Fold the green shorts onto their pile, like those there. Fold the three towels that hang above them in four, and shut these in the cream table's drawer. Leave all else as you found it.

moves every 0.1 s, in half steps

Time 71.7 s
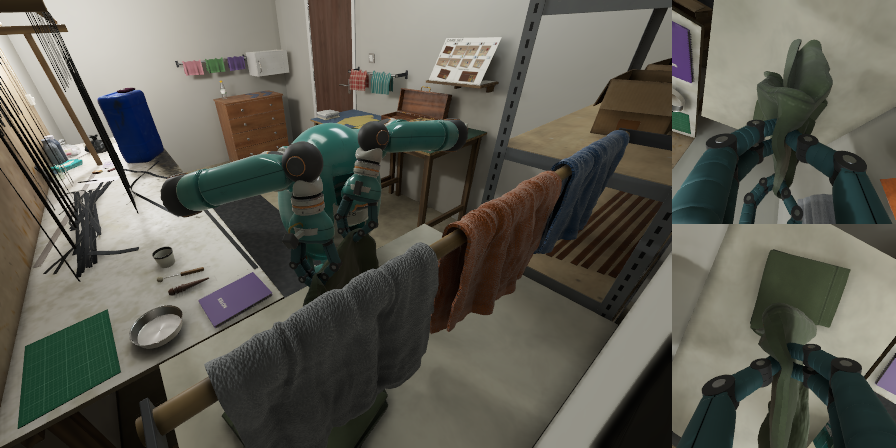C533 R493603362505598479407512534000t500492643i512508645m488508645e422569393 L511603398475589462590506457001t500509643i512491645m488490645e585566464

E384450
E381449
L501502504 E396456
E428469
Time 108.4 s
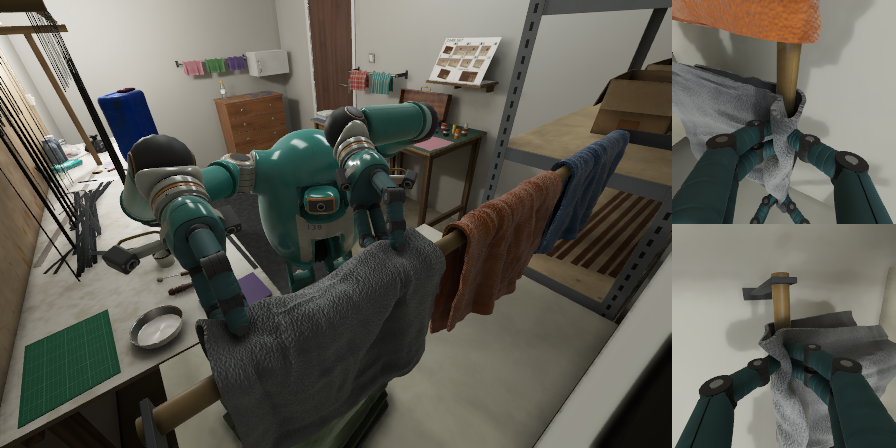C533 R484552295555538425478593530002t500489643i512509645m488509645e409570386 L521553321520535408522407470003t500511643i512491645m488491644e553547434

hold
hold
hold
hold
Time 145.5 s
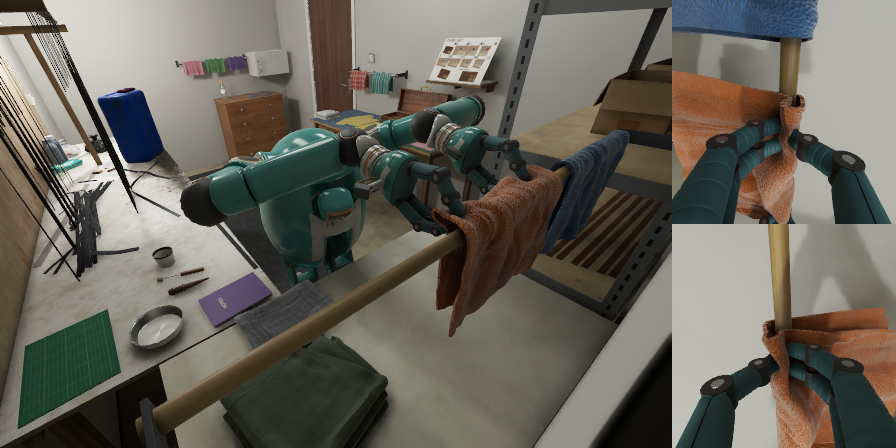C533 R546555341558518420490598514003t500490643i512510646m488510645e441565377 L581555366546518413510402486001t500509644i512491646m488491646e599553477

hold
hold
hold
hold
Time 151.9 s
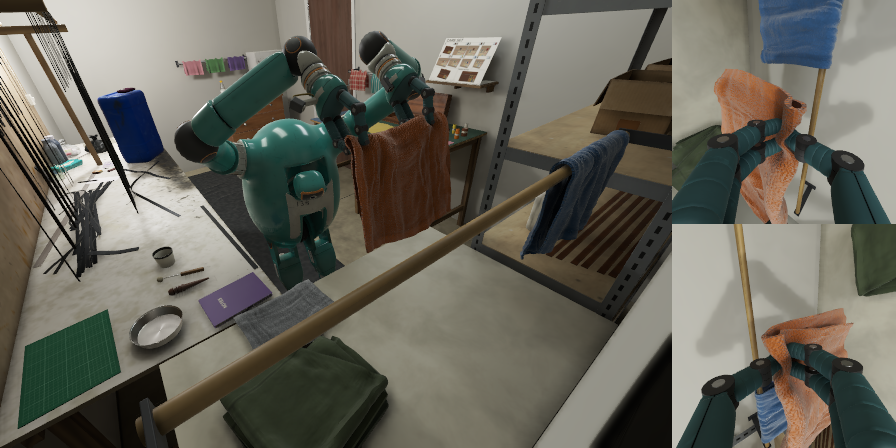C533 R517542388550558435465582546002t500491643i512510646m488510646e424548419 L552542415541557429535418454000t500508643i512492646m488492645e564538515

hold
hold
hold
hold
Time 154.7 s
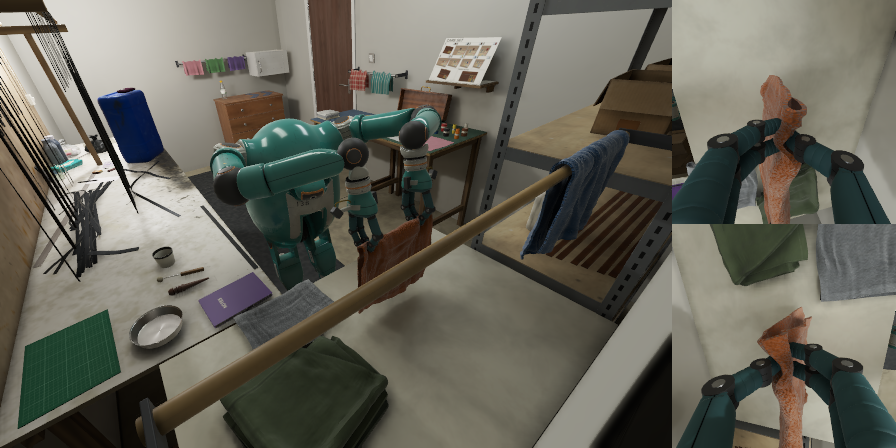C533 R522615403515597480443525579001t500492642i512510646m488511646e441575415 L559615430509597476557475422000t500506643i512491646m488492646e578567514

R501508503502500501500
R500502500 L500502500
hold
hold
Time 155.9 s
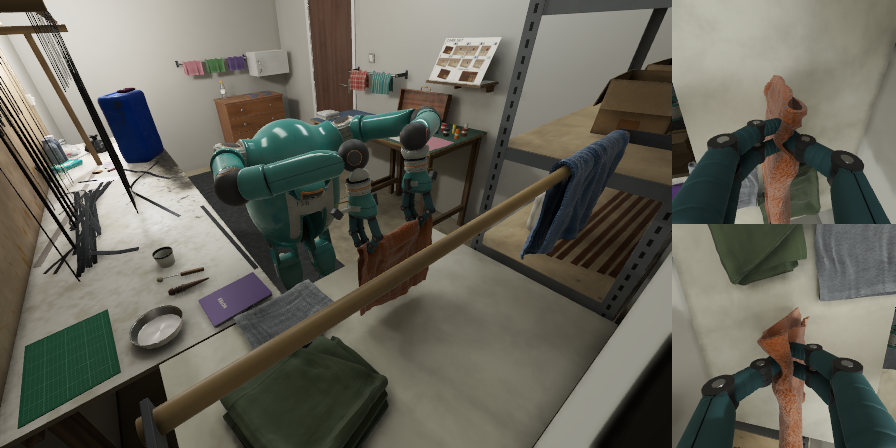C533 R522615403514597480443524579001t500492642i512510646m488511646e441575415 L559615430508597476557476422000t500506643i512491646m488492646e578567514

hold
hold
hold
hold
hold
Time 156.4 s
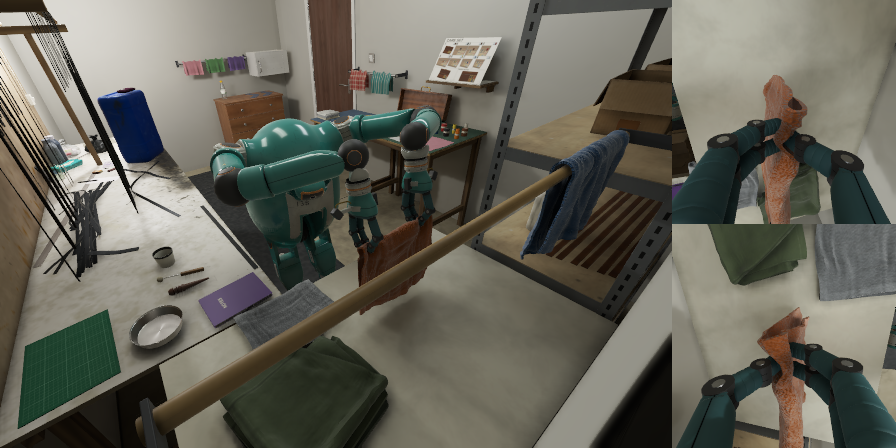C533 R522615403514597480443524579001t500492642i512510646m488511646e441575415 L559615430508597476557476422000t500506643i512491646m488492646e578567514

hold
hold
hold
hold
hold
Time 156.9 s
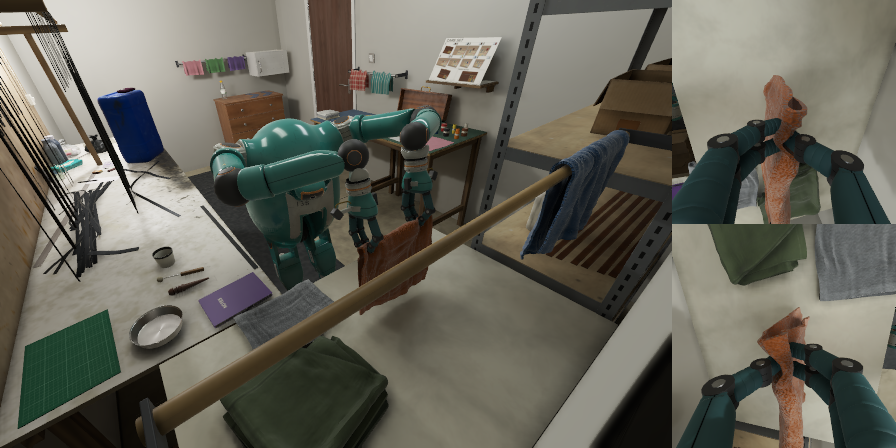C533 R522615403514597480443524579001t500492642i512510646m488511646e441575415 L559615430508597476557476422000t500506643i512491646m488492646e578567514

hold
hold
hold
hold
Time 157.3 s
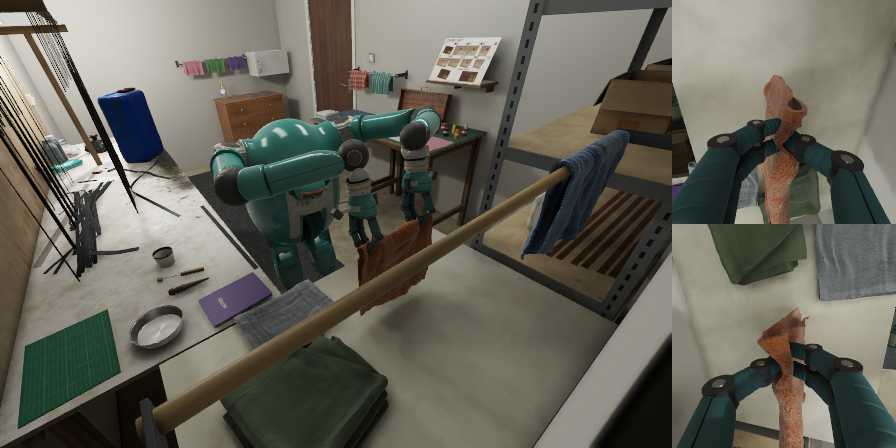C533 R522615403514597480443524579001t500492642i512510646m488511646e441575415 L559615430508597476557476422000t500506643i512491646m488492646e578567514

hold
hold
hold
hold
R496500507 L496500507
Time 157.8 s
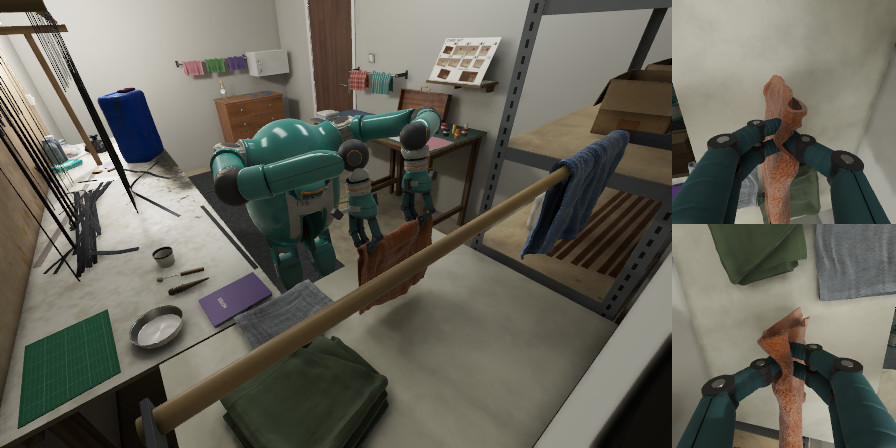C533 R522615403514597480443524579001t500492642i512510646m488511646e441575415 L559615430508597476557476422000t500506643i512491646m488492646e578567514

R488498517501500503500 L488500517
R477498530 L477498530502500501500
R469496544504500501500 L467496544506500502500
R458496558506500502500 L458496558505500504500
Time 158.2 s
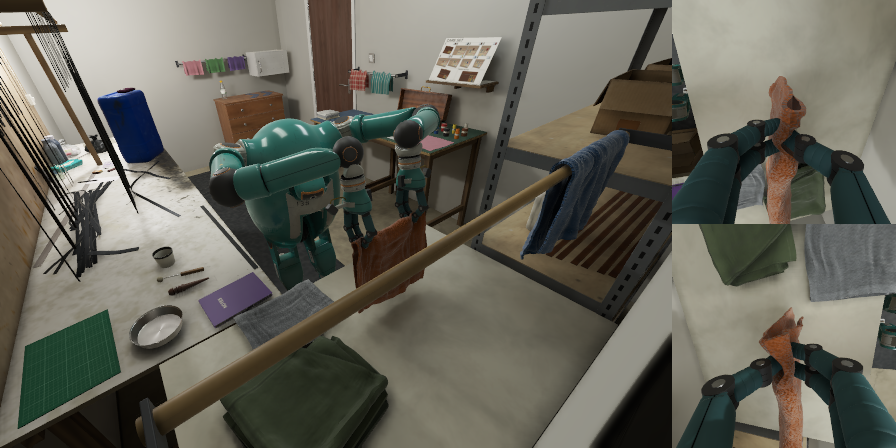C533 R518615409513597482443523579001t500492642i512510646m488511646e437575414 L554615436508597478557478421000t500506643i512491646m488492646e580566517

R453496567507500504500 L450496568507500504500
R452498570506500506500 L450498570507500504500
R452496568506500506500e474482496 L453496567507500504500
R456498563509500505500e473470498 L454498563509500505500
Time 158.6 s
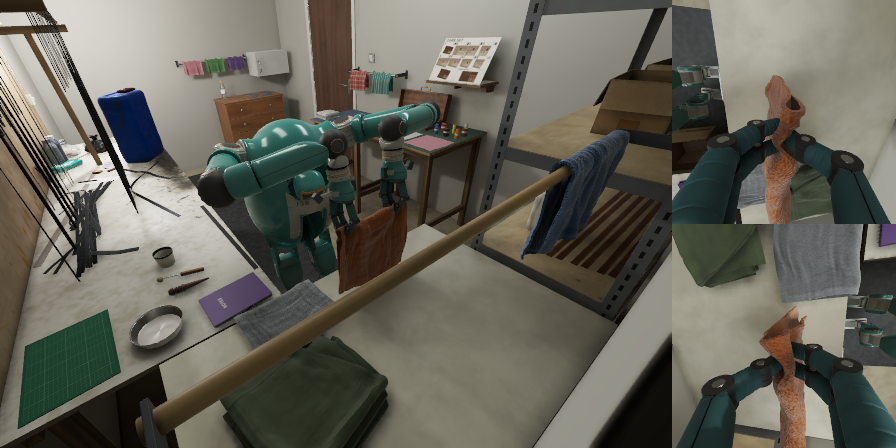C533 R507614424510598486442518580001t500492642i512510646m488511646e431574412 L544614450505598482558482420000t500506642i512491646m488492646e582564523

R460498558509500505500 L457498560509500505500
R463500555509500505500 L462500553507500504500e501486515
R467498550507500504500 L465498548507500504500
R469498544507500504500 L467498544509500505500
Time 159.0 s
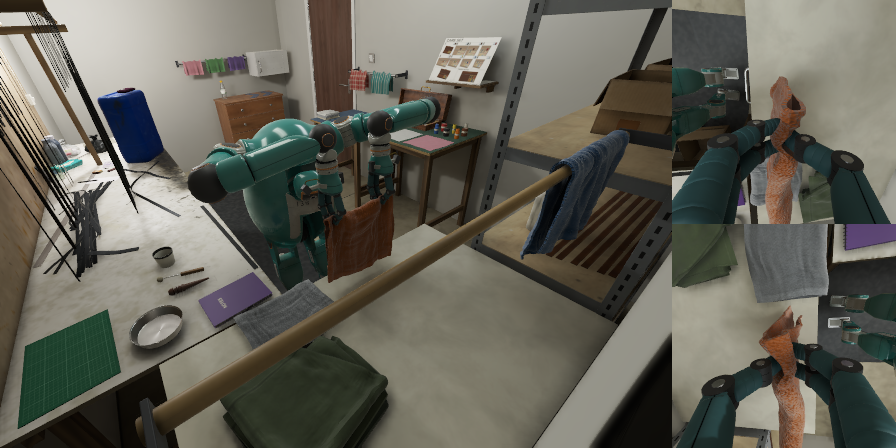C533 R499614436507599491442512580001t500492642i512510646m488511646e427571412 L535614462502599487558488419000t500506642i512491646m488492646e583562526

R472502539508500507500 L470502539509500505500
R475506536508500507500 L474506536507500504500
R477512532507500504500 L477512532507500504500
R480520529507500504500 L480520529508500507500
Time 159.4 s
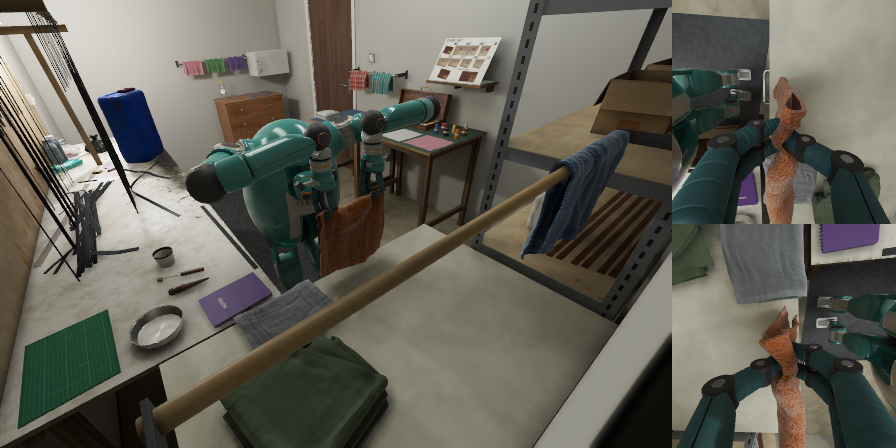C533 R493615444503600496442505581001t500492642i512510646m488511646e426571412 L529615471499600493558495419000t500506642i512491646m488492646e583562527

R484526522507500504500 L482526522506500506500
R492532510507500504500 L491532510505500504500
R498534499 L498534499504500501500
R502538488 L504538489
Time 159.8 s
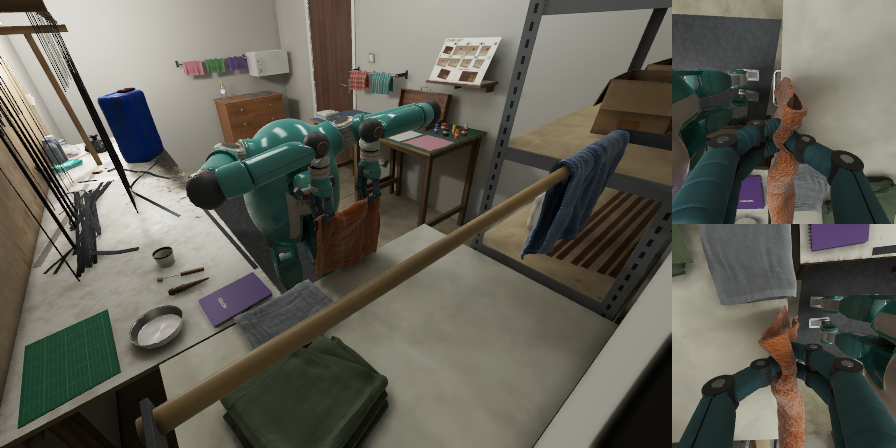C533 R490622447500600500442500581001t500492642i512510646m488511646e426575411 L527622473496600497558500419000t500506642i512491646m488492646e584565526

R506538483 L506538483
R504540480498500499500 L506540481498500499500
R504538480496500499500 L504536480496500499500
R505536478497500497500 L505536478497500497500
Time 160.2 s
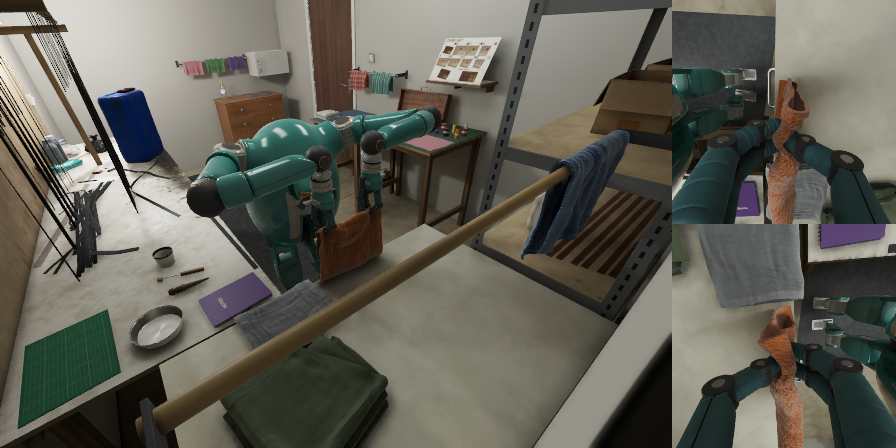C533 R491630443500600499441501581001t500492642i512510646m488511646e424580410 L528630469496600496559499419000t500506642i512491646m488492646e584570524

R508534477495500496500 L509536478495500496500
R513534475495500496500 L514534477495500496500
R517534474495500496500 L518534477495500496500
R519534473495500496500 L520532471495500496500
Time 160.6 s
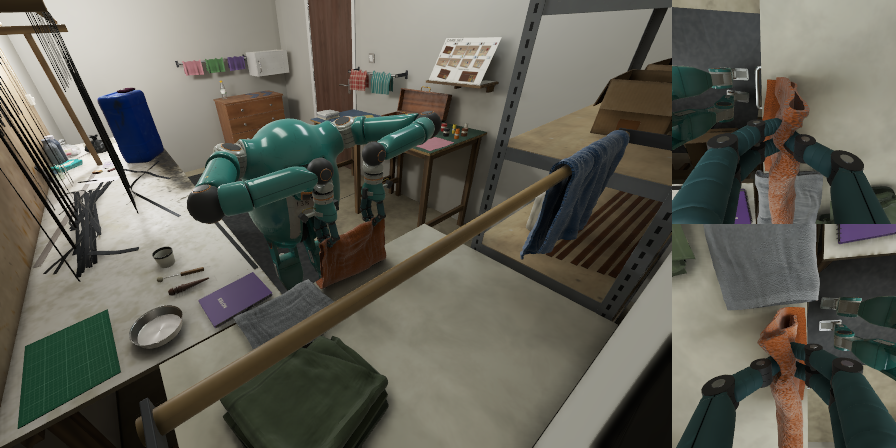C533 R494638438503600496442505581001t500492642i512510646m488511646e424584410 L531638464499600493558494419000t500506642i512491646m488492646e584574522

R523532470495500496500 L523532468495500496500
R524532466495500496500 L523532468495500496500
R525532464495500496500 L526532466493500496500e498512493
R524532466495500496500 L526532466493500496500
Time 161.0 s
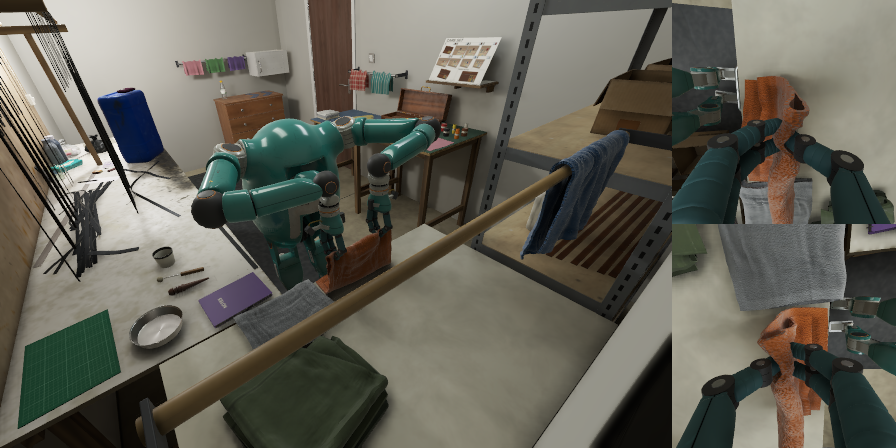C533 R499645431506600492442510581001t500492642i512510646m488511646e425588410 L536645457502599489558490419000t500506642i512491646m488492646e584578520

R524532466493500496500 L524532466495500496500
R521532467 L523532468497500497500
R521532469497500497500 L523532470496500499500
R520534471496500499500 L522534471496500499500
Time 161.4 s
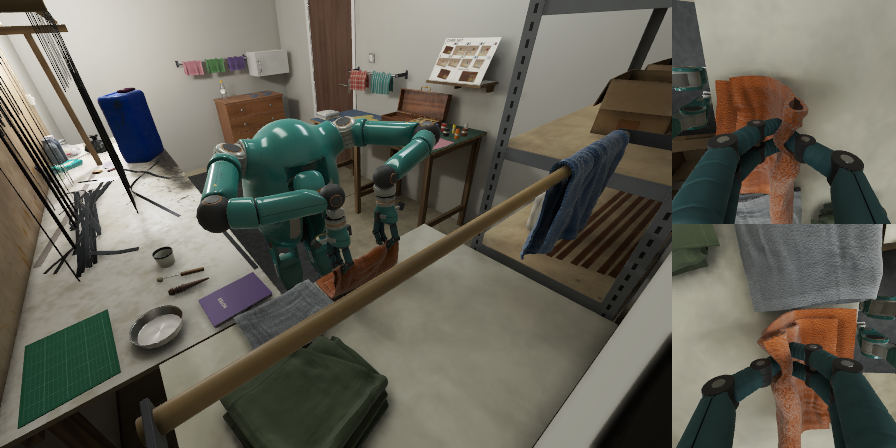C533 R504652423508599489442514580001t500492642i512510646m488511646e427592411 L541652450504599486558486420000t500506642i512491646m488492646e583582518

R520534471496500499500 L522532471497500497500
R520532471 L520532471497500497500
R520534473497500497500 L520534473
R520534473 L521534473496500499500
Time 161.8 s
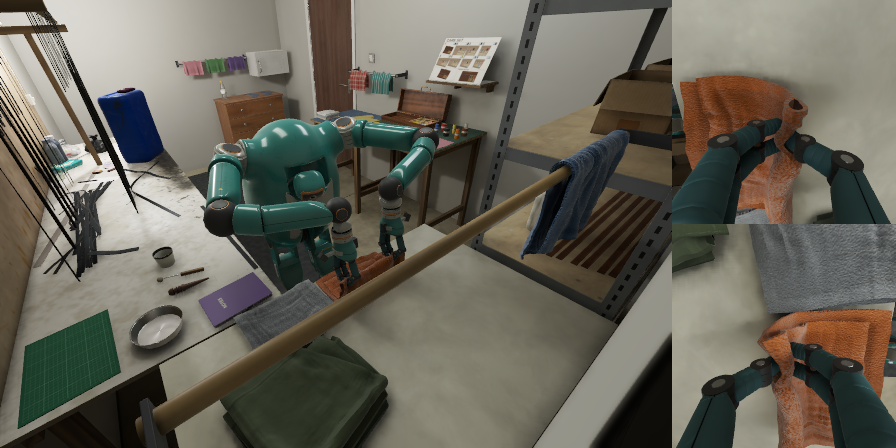C533 R509659417509599487442516580001t500492642i512510646m488511646e430596412 L546659444505599484558484420000t500506642i512491646m488492646e582587515

R520534473 L520532473
R519532475498500499500 L519532473
R517532474 L519532475
R516530478 L516530478
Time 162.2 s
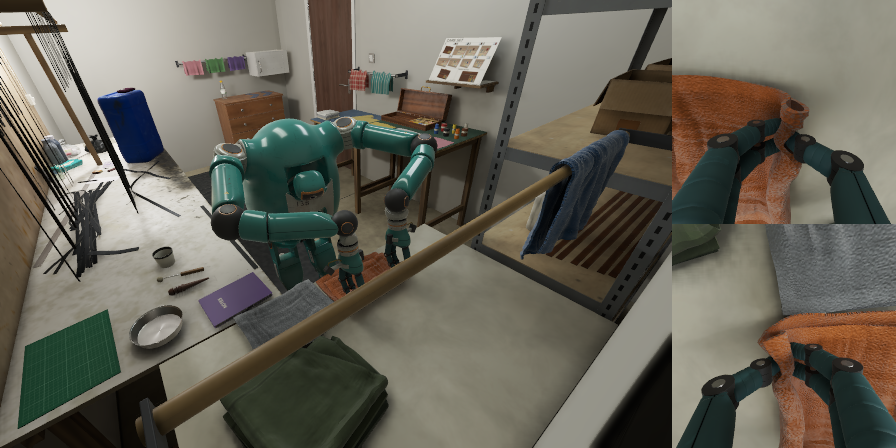C533 R513666411510599486442517580001t500492642i512510646m488511646e433600413 L550666438506598483558483420000t500506642i512491646m488492646e580591513

R512524483 L512524483
R508516490 L508514490
R504508493 L506508494
hold
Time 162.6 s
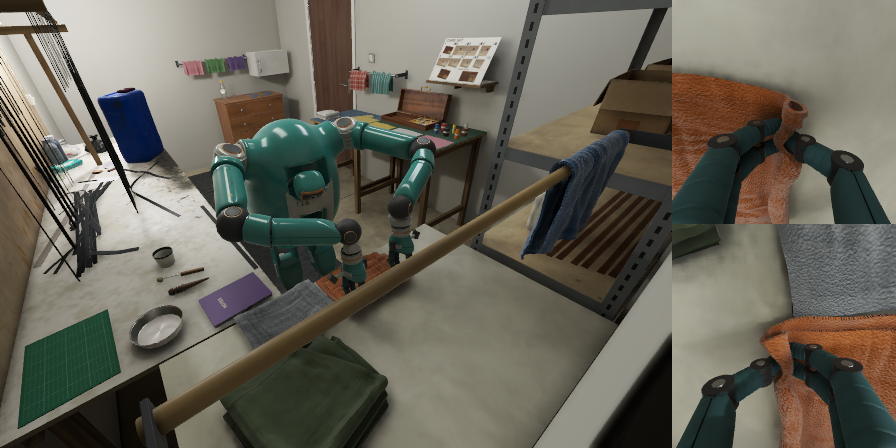C533 R515670409510599486442517580001t500492642i512510646m488511646e435602414 L552670435506598483558483420000t500506642i512491646m488492646e579594511

hold
R500500500 L500500500
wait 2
R497496503 L499496504
R496490507 L495490509
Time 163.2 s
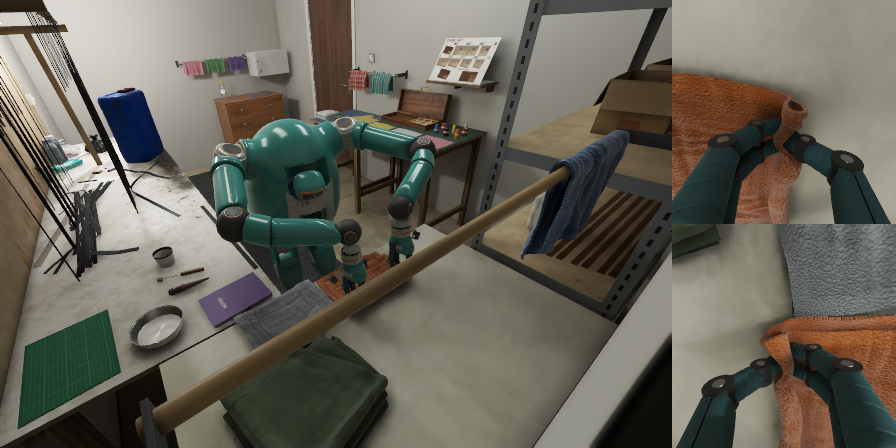C533 R515670409510598486442517580001t500492642i512510646m488511646e435602414 L552670435506598483558483420000t500506642i512491646m488492646e579594511

R491478514 L489478513
R485470520502500501500 L485470520502500501500
R478460529 L478460529
R475454536504500501500 L474454536502500501500e510466514
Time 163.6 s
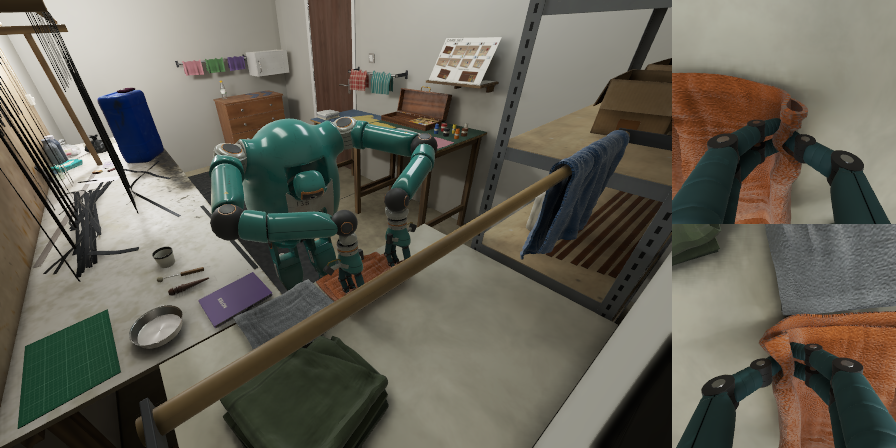C533 R512664413510599486442517580001t500492642i512510646m488511646e432599412 L548664440505598484558484420000t500506642i512491646m488492646e581590513

R472450539 L472450539504500501500e510462516
R472448541503500503500 L470450539503500503500
R472448541503500503500 L470448539503500503500
R472448541505500504500 L469448542505500504500
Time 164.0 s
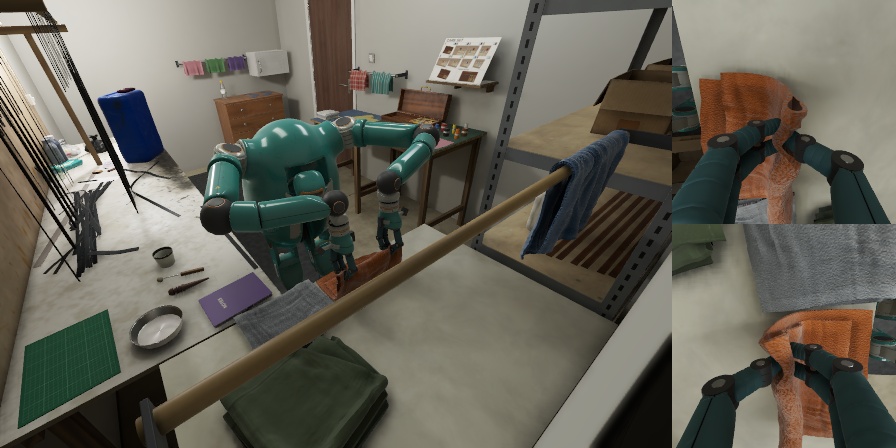C533 R506653422508599488442514580001t500492642i512510646m488511646e428593411 L542653448504599485558486420000t500506642i512491646m488492646e583583517

R469448542505500504500 L467448542505500504500
R467446542505500504500e487464496 L465446541505500504500
R467448542507500504500 L465450541505500504500
R469454538507500504500 L469454538505500504500
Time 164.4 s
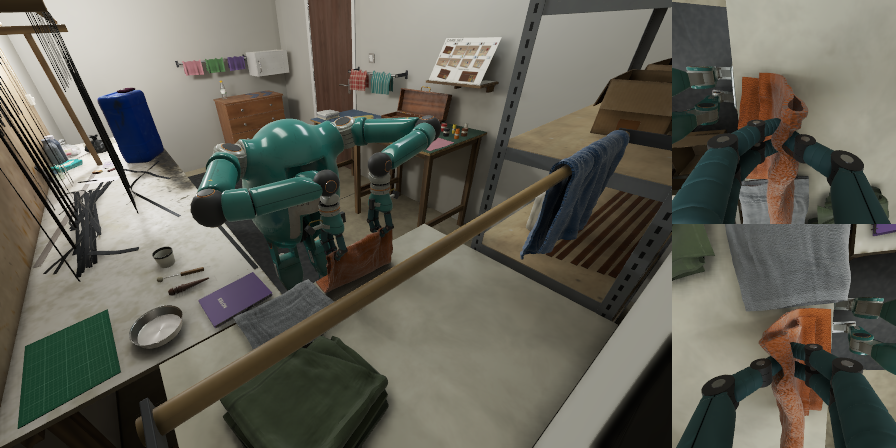C533 R498641431506600492442510581001t500492642i512510646m488511646e425586410 L535642457502599489558490419000t500506642i512491646m488492646e584576520

R472462535505500504500 L470460534505500504500
R473468531505500504500 L471466530505500504500
R474472529 L474474527505500504500
R477476524503500503500 L477478524
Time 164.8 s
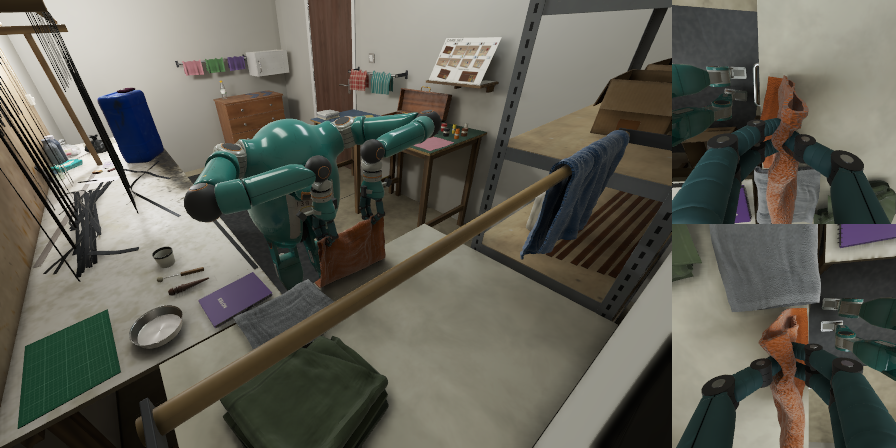C533 R492634438504600495441506581001t500492642i512510646m488511646e422582410 L529634465499600492558494419000t500506642i512491646m488492646e583572521

R483484520503500503500 L481484519504500501500
R487490515 L486490512504500501500
R491494508502500501500 L489494507
R494496504 L494496504
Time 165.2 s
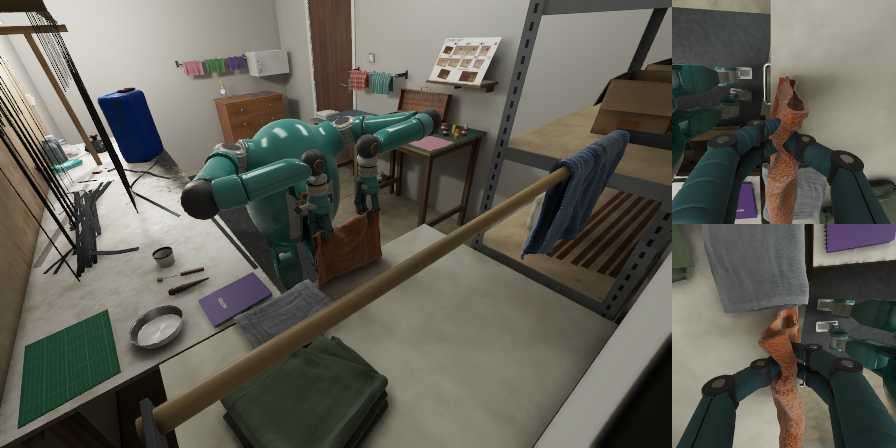C533 R489631441502600496441504581001t500492642i512510646m488511646e421581410 L525632468498600494558496419000t500506642i512491646m488492646e583571521

R497498501502500501500
R500500500
hold
hold
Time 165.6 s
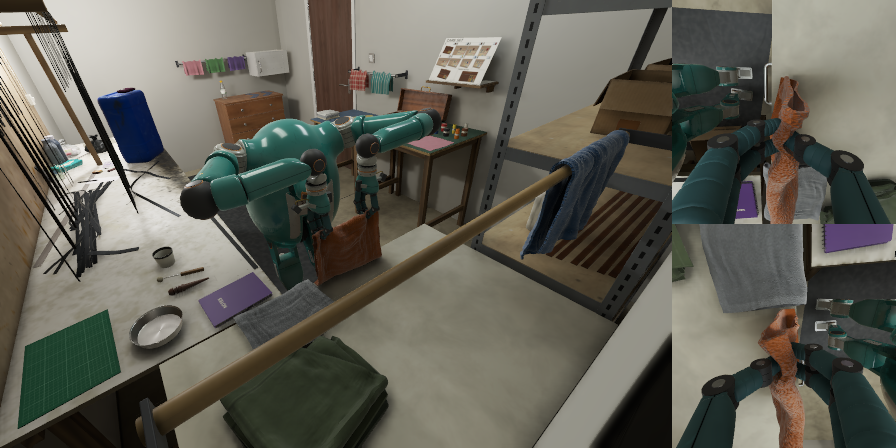C533 R489631442502600497441504581001t500492642i512510646m488511646e421581410 L525631468498600494558496419000t500506642i512491646m488492646e583571521

hold
hold
hold
hold
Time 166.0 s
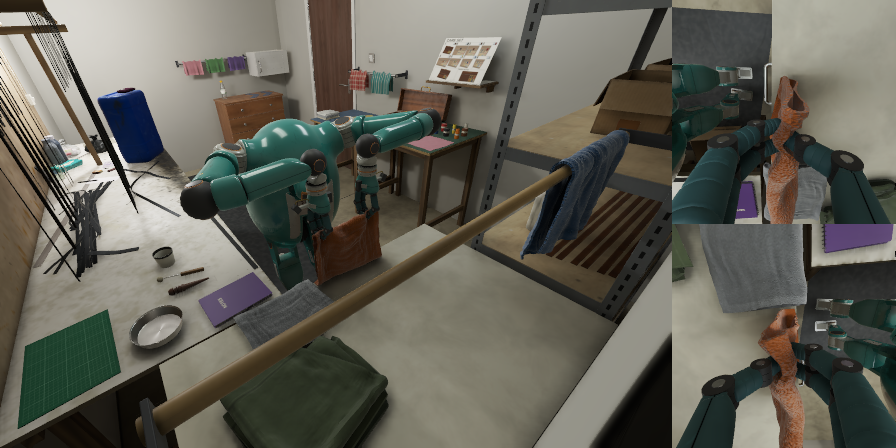C533 R489631442502600497441504581001t500492642i512510646m488511646e421581410 L525631468498600494558496419000t500506642i512491646m488492646e583571521

hold
R497500501 L497500501
R495502503 L495502503502500501500
R492502504502500501500 L492502504
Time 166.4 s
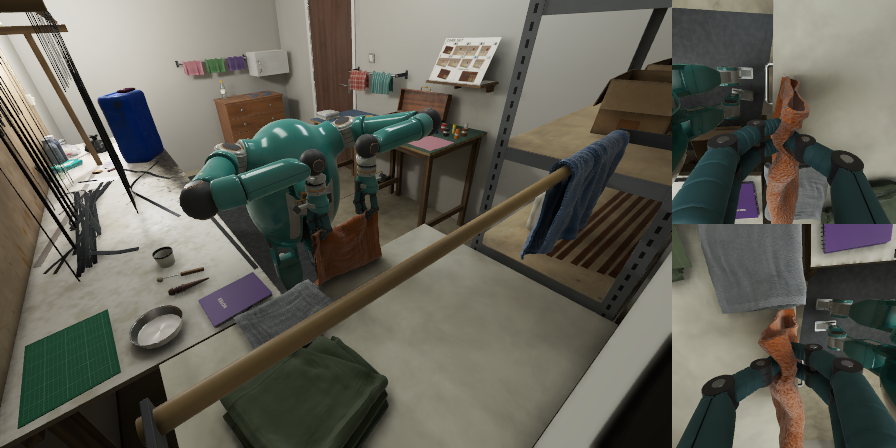C533 R488631442502600497441503581001t500492642i512510646m488511646e420581410 L525632468498600495558497419000t500506642i512491646m488492646e583571520

R490504505 L490504505501500503500
R490508505501500503500 L490508505501500503500
R491510503503500503500 L491510503503500503500
R494514500 L494514500
